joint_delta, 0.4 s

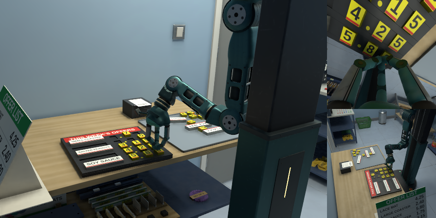R joints -20 -9 121 38 -95 119, 302 154 834, -1 1 -100, 1 -100 -1, 0, tips 0 -7 152, 6 3 153, -6 3 153. Torso joints 707. Base. Camera -674 781 1377, 79 -52 -32, -54 -84 5

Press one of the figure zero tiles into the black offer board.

R518484512495509496510t500513492i483490488m518490488 B500500500
